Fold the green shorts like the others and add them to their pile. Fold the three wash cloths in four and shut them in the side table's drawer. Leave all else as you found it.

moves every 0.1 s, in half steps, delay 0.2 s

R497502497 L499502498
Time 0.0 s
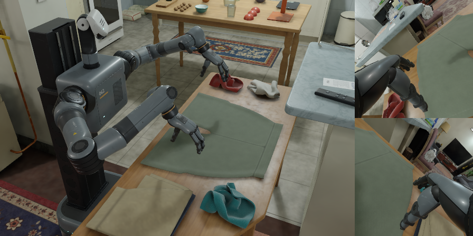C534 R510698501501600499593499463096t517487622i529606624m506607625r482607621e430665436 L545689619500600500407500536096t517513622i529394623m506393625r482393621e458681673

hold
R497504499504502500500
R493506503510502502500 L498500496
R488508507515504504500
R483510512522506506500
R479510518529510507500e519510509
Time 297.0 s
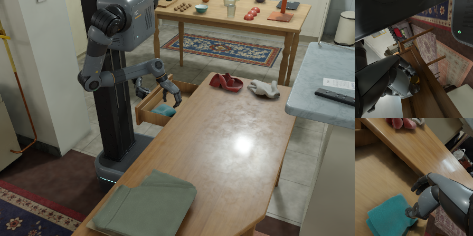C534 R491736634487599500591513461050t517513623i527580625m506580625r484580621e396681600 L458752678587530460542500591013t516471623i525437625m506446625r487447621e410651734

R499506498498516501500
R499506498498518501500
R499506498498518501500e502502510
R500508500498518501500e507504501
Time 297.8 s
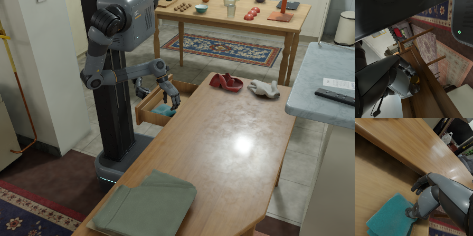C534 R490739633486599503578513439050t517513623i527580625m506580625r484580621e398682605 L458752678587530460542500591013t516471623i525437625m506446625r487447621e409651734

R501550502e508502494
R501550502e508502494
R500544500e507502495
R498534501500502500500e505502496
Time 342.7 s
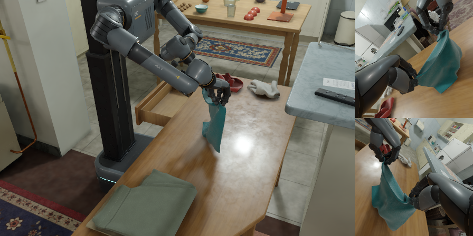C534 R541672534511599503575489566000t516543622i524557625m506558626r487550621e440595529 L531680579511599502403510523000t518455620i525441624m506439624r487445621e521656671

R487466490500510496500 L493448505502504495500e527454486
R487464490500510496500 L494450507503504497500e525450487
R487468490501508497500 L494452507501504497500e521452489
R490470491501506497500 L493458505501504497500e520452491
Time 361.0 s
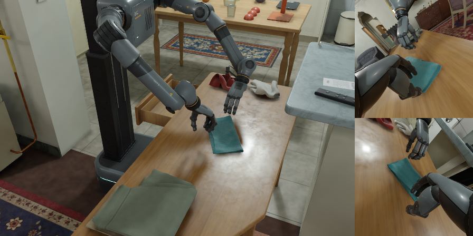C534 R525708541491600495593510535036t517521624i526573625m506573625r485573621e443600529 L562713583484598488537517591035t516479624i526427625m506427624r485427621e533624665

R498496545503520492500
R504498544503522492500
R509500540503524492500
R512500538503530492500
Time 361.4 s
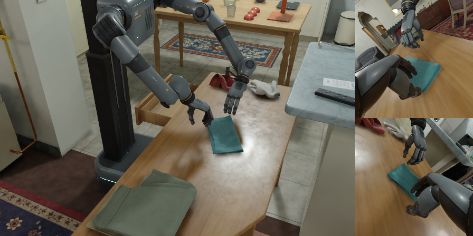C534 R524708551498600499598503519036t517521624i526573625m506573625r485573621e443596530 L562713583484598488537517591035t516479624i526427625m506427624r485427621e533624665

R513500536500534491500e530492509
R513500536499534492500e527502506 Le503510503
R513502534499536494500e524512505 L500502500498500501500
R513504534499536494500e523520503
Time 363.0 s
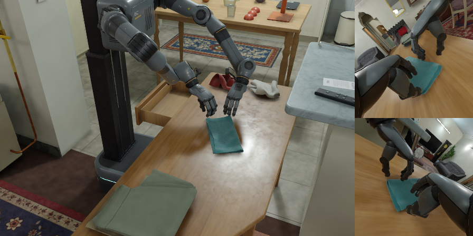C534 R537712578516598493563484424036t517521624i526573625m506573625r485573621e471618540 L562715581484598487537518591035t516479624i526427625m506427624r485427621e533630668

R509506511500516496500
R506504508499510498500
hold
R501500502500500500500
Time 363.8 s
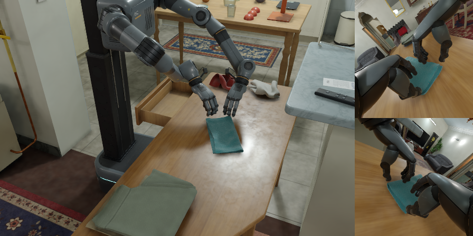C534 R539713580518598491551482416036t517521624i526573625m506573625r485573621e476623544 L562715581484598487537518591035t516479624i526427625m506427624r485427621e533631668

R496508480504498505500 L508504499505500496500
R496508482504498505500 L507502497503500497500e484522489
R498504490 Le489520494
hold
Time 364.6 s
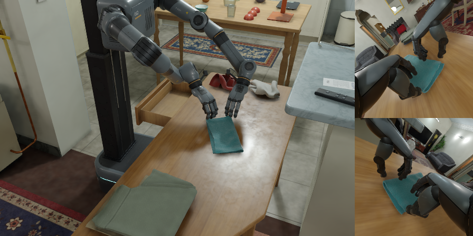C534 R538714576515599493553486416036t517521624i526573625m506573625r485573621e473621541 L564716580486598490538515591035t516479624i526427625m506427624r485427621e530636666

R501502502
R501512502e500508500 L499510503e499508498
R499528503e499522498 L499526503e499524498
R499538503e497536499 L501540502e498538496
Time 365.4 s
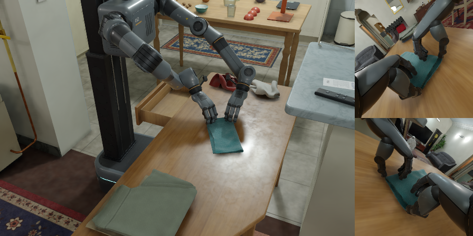C534 R538723576515599493553486416036t517521624i526573625m506573625r485573621e473628541 L564724580486598489537515591035t516479624i526427625m506427624r485427621e530643666

R499502503
hold
hold
L499502503
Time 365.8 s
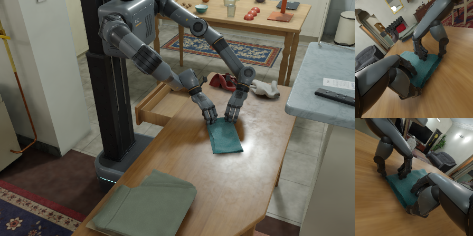C534 R538723576515599493553486416036t517521624i526573625m506573625r485573621e473630541 L564724580486598489538515591035t516479624i526427625m506427624r485427621e530645666

R501504502 L498504501
hold
R501506502 L499506503
L499506503
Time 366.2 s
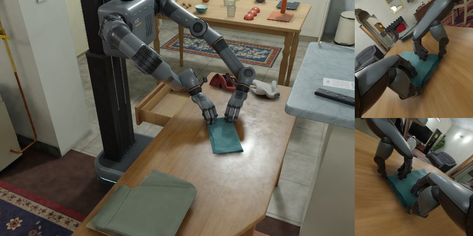C534 R538723576515599493553486416036t517521624i526573625m506573625r485573621e473630541 L564724580486598489537515591036t516479624i526427625m506427624r485427621e530645665

hold
R502506499t500499500
Lt501501499
Rm500499500
Rt500499500 L499506503500500500500m500499501
hold
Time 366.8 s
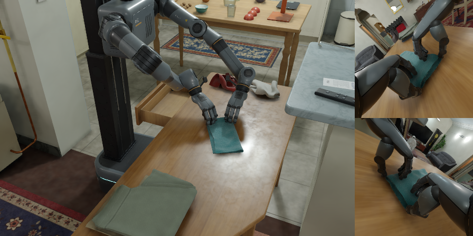C534 R538723576515599493553486416036t517521623i526573625m506573624r485573621e473630541 L564725580486598490537515591035t517479623i526427625m506427624r485427621e529646665

hold
Rt500502500i500498500m500498500r500498500 Lt500496500i500503500m500502500r500505500
R502506499495500498500t501509498i500495499m500497499r501494500 L498506501t501485497i499509498m500505498r501506500
R502506499489500496500t502520496i499489498m500495499 L497506499t502473493i499515496m500508497
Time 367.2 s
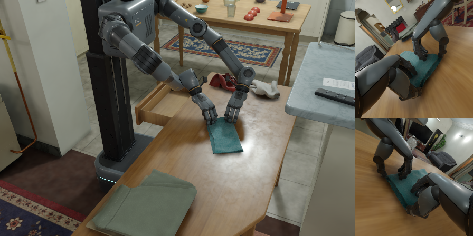C534 R538723576515599493553486416036t517520623i526573625m506572624r485573621e473630541 L564725580486599489538515591035t517479623i526427625m506427625r485427621e529646665

R502506499491500495500t503530491i499484496m500491498r500495500 L498506496498500501500t503470490i499518495m500510497r500504500
R503504497494500496500t503527491i499484496m500491498r500497500 L499504498496500502500i499514496m500509498r500504500
R504502498495500498500t502519493i499488497m500491498r500496500 L497502499496500502500t501488496i499510498m500508499r500505500
R504502498495500498500t501512495i499490497m500493498r500495500 L498502501496500502500t501495499m500507499r501506500
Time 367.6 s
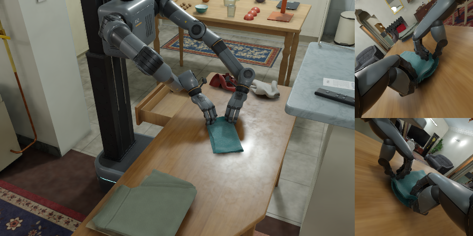C534 R539724576518598489552481417005t519542619i525561622m506566623r486567621e474631542 L563725579486598488538516591000t519453616i525442621m506435622r486433621e528647665

R504504498495500498500t501511496i499490497m500493499r500495500 L498504501496500502500t500499501m500505500r500505500
R504506498496500495500t501510496i499490497r500495500 L497506499495500502500t500501502i500505499r500505500
R503506497496500495500t500508497 L497504499495500502500t500504503i500504500m500502501r500505500
R503508497494500496500t501513495i499488496m500493498r500497500 L497504499495500502500i500504500
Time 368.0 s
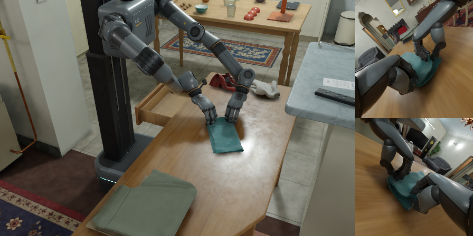C534 R539724575519597485552477418002t519543619i525561623m506563623r486562621e475632543 L563725578485598486537519591000t518451616i524443622m506441622r486440621e526650664

R503508497492500497500t501514494i499487496m500493498r500498500 L497506499493500505500r500503500
R504506498492500497500t501517493i499485495m500492498r500498500 L497506499493500505500t501498500i500506498m500502500r500503500
R503504497491500495500t502519491i499484494m500491497r500498500 L498504501493500503500t502488495i499511495m500505499
R505506496491500495500t502520491i499483494r500498500 L496504502495500502500t503484493i499514494m500506499
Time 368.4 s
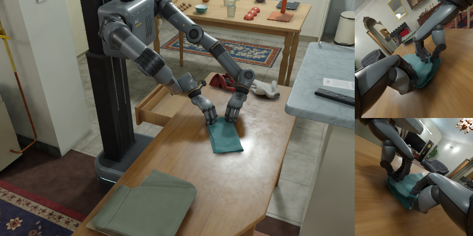C534 R540725574523595480551471419002t519543619i525561624m506561624r486558621e475634544 L563725578482597481536525590000t518453618i524444623m506444622r487444621e525653664

R503506497494500496500m500491496r500498500 Lt503484492
Rt502520490 Li499515493m500505498r500501500
Rt502521490i498481493m500490496 Lt503485493i499516494m500506498r500502500
R500506500r500499500
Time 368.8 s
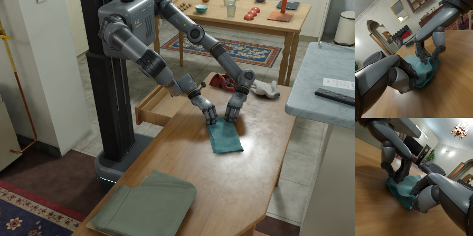C534 R541725573526593475550465421001t519543620i525561624m506561624r487556621e476636545 L563725577481596478536528589000t517450618i524444623m506446622r487446621e526653665

Lt504485492i499516493
R503502501t502522489m500489496r500498500 L501502502t500509506i500502501m500501502r500505500
Ri498481492 Li500503501m500502502
Lt500507504i500504500
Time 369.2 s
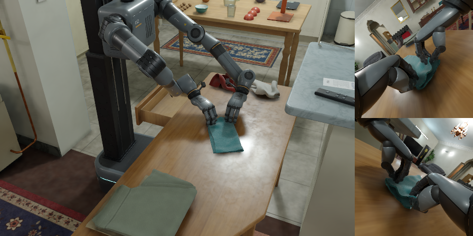C534 R541725573526593475550465421001t519543620i525560625m506561624r487555621e476636545 L563725577481596478536528589000t517450618i524445624m506446623r487448621e526653665

Rt502523489i498480492 Lt500502502i499508498m500504500
Lt500501502i499509498m500505500
R500502500t502521490i498481492 L499506503t500511502i500498499m500495500r499493500
Rt500511495i499488495m500494497r500503500 L499502503t500514501i500498498m500493500
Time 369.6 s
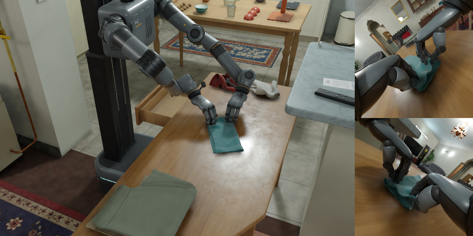C534 R541724573526593475550465421001t519543620i525560625m506560625r487554621e476636545 L563725577481596478536528589000t517453622i524444626m506448625r487452621e526653665

R502500499t499495501i500498498m500500499r499508500 L499496503t500512501i500501497m500495499
R503498501t498485503i500505500m500506500r499511500 L499488503t500515502i500498499m500493500r499494500
R502494504503500501500t498486503i500503500m500504500r499508500 L500484504t500514501i500496500m500494500r499494500
R500492509508500503500t498481502i501510500m500509500r499509500 L500482504502500499500t500515500i501493501m500494500r499492500
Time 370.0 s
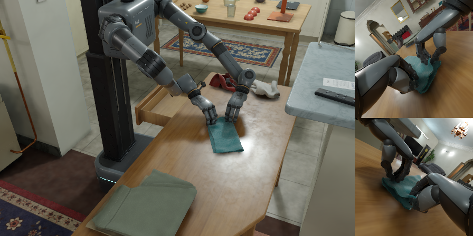C534 R541724573526593475550465421003t518541621i525561624m506561624r486558621e476636545 L563724577481596478536528589001t517461623i524444624m506443624r487446621e528651666

R499494512511500506500t499487502i500504500m500503500r500503500 L500482504504500498500t499511499
R497492514514502507500t499483501i501507500m500507500r499507500 L498482505504500500500t499505499i501492500m500494500r499492500
R498490516513500505500t500486500i500505500m500505500r499506500 L496486506504500500500t500499500
R500486511509500505500 L495488509504500500500t500502500i501491500m500491500r499491500
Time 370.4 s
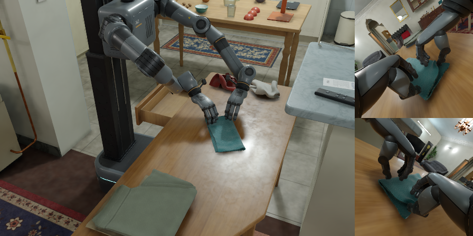C534 R540722575523596481551472419027t517524623i525568624m506568624r486567621e475634544 L563720578482596480536526590023t517477623i525438625m506437624r486438621e533644669

R501482506506500504500t500501500 L496488511504502498500t500501500i500495500m500495500r500495500e510484509
R501478502t500506500 L497490512504502498500t500503500i500495500m500495500r500495500
R501478502t500507500 L496492511504500500500
R501480502e495482493 L497496508
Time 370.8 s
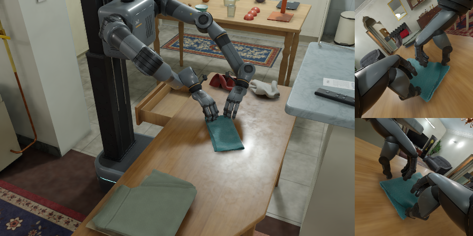C534 R540718577520597488552479417040t516516624i526573624m506573624r485573621e473631541 L562717580482597483537522590033t517478623i526429624m506428624r485429621e536638672

R501486502 L496500506
R501492502
Rt500501500 L502498504
hold
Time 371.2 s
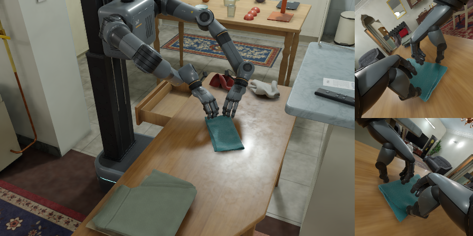C534 R540715577520597488552479417037t517520623i526573624m506573624r485573621e473629541 L561717581482597485537521591035t517479623i526427624m506427624r485427621e537636673

L501500502
R502502504
R502502505 L501502506 B500500498
R503500507 L502502510 B501500494
R501500508500498500500 L502500510500498500500 B502500490
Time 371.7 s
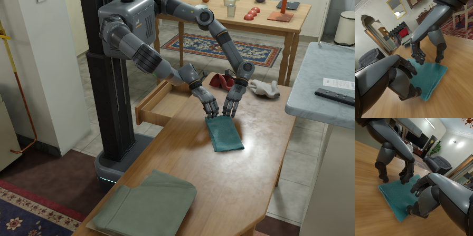C534 R540715577520597488552479417036t517520623i526573624m506573624r485573621e473629541 L561716581482597485537521591035t517479623i526427624m506427624r485427621e537636673

R502500510 L500500511 B502500486
R504502514500496500500 L503500516500496500500 B502500484
R507500521500496500500 L506500524 B503500481
R509500526500494500500 L509500531500496500500 B504500480
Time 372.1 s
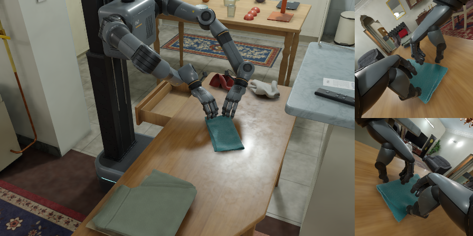C534 R539715576520597488550479416036t517520623i526573624m506573624r485573621e471629540 L560716579482597485538521590035t517479623i526427624m506427624r485427621e539635672

R513500529500494500500 L513502536500494500500 B504500479
R515502530500492500500e516498511 L515502539500492500500 B503500478
R517502534500492500500 L515500539500492500500 B503500477
R518500536500492500500 L516498541500492500500 B504500478
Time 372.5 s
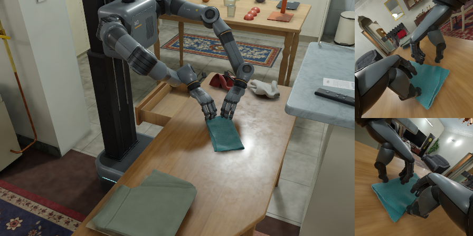C534 R537715574519597487548479415036t517520623i526573624m506573624r485573621e468630539 L559717577482597485540521589035t517479623i526427624m506427624r485427621e546631672

R518500536500492500500 L517500543500492500500 B504500479
R520500535500492500500 L520502541500492500500 B503500480
R519500533500492500500 L517502538501492502500 B503500482
R515500530500492500500e516498511 L516500537500492500500 B503500485
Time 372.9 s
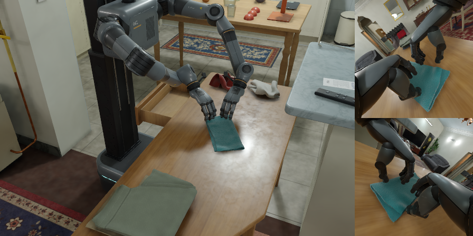C534 R537715573519597487548479415036t517520623i526573624m506573624r485573621e466631540 L558716576482597486540521589035t517479623i526427624m506427624r485427621e550629672

R516500528500492500500e516496511 L515500535500494500500 B502500487
R516500526500494500500 L515502529500494500500 B501500490
R513500520500496500500 L512502523 B501500493
R512500517500496500500 L509500520500496500500
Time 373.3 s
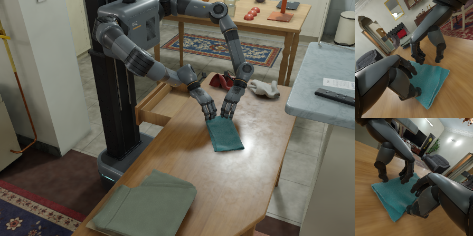C534 R538715574519597487549479415036t517520623i526573624m506573624r485573621e466632540 L559716577482597486540520589035t517479623i526427624m506427624r485427621e554627673

R510502513500496500500 L509500516500496500500
R507502512 L508502514
R506500508500498500500 L507502510501498502500
hold
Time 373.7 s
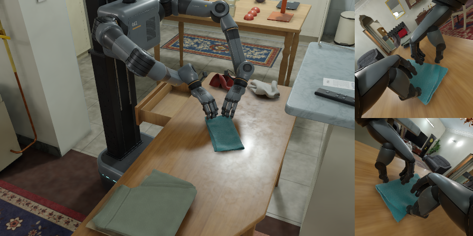C534 R539715576519597488551479416036t517520623i526573624m506573624r485573621e467633542 L560716580483597485538520590035t517479623i526427624m506427624r485427621e555626676

L501500502
hold
hold
R503506501507500506500 L501506506
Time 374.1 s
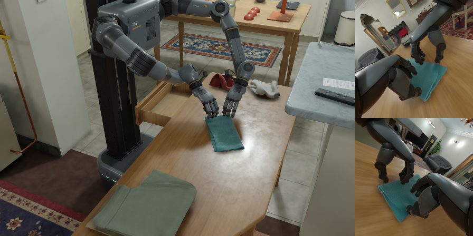C534 R540715577520597488551479417036t517520623i526573624m506573624r485573621e467633542 L561716581482597486537520591035t517479623i526427624m506427624r485427621e555626677

R502510499512500512500 L501514508
R503512497515500515500 L502518510
R505514496518500516500 L501520513
R504516494521500519500 L500522515
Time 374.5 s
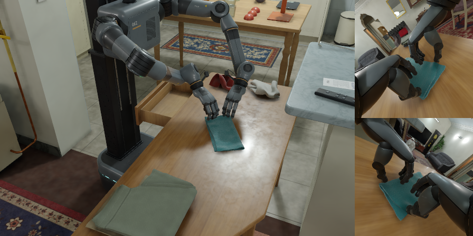C534 R540716577514599494552487416036t517520623i526573624m506573624r485573621e466632541 L561718582482597486537520591035t517479623i526427624m506427624r485427621e555627677

R503516497521500519500 L502522514
R503514497518500516500e496492495 L503518512
R502512499515500513500 L500516511
R502506499508500508500 L501508506497500499500
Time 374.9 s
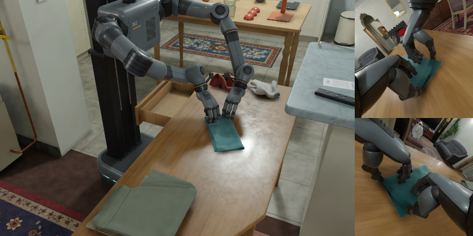C534 R540720576499599510553509416036t517520623i526573624m506573624r485573621e465631540 L561723585482597486537520591035t517479623i526427624m506427624r485427621e555631679

hold
L501500502500500500500
hold
hold
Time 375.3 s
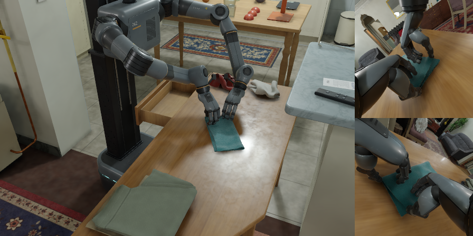C534 R540721576496599514552514416036t517520623i526573624m506573624r485573621e465631540 L561724585483597485537521591035t517479623i526427624m506427624r485427621e555631679

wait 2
L500500500
hold
L500502500
hold
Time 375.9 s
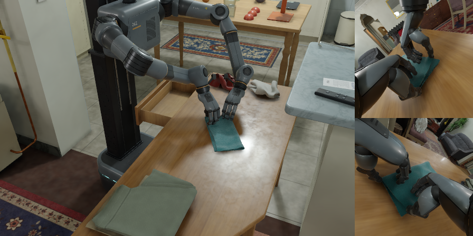C534 R540721576496599514552514416036t517520623i526573624m506573624r485573621e465631540 L561724585483597485537520591036t517479623i526427624m506427624r485427621e555631679

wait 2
R501502502
hold
R501504502 L500504500
R501504502
R501504502 L500504500
R501504502 L501504502
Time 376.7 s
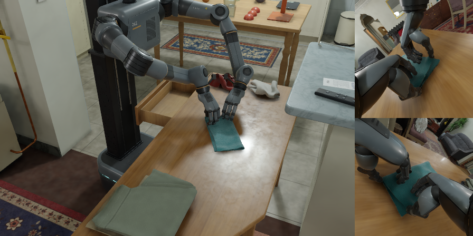C534 R540721576496599514552514416036t517520623i526573624m506573624r485573621e465631540 L561724585483597485537520591036t517479623i526427624m506427624r485427621e555632679

R501504502
R501504502 Lt500500501
R501504502
Lt500501501
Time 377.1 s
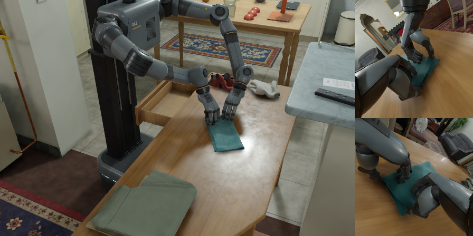C534 R540722576496599514552514416036t517520623i526573624m506573624r485573621e465632540 L561724585483597485537520591035t517479623i526427624m506427624r485427621e555632679

hold
L500506500
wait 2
R501504502 L501504502
hold
R501506502i500500501
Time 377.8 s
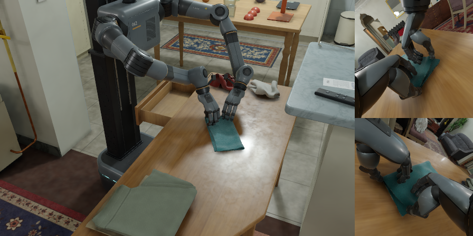C534 R540722576496599514552514416036t517520623i526573624m506573624r485573621e465632540 L561724585483597485537520591035t517479624i526427624m506427624r485427621e555632679

R501504502 Lt500502500
Rm500500501
hold
hold
R502504504
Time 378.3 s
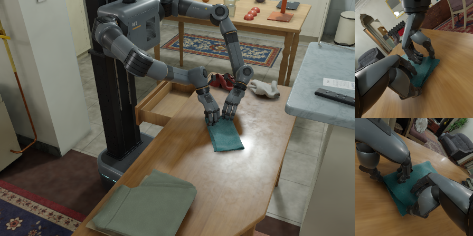C534 R540722576496599513552514416036t517520623i526573625m506573625r485573621e465632540 L561724585483597485537520591036t517479624i526427624m506427624r485427621e555632679

R500504509
R499504513
R500502515i500500499
R500502515
R499504513m500500499 Lt499502499
